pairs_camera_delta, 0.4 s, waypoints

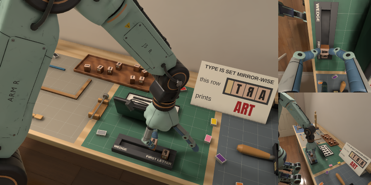R 52 144 801, -7 77 64, 73 -39 56, 86, tips 0 -20 147, 17 11 147, -98 56 127. Base. Camera 694, 7 -76 -64

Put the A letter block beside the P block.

position x=+8 y=+12 z=+6 rotation rx=-0.3 ry=-0.6 rz=+0.0 grip=-15 thumb thumb_x=+0 thumb_y=+7 thumb_z=-3 index index_x=-8 index_y=-11 index_z=-5 middle middle_x=+0 middle_y=+0 middle_z=-1
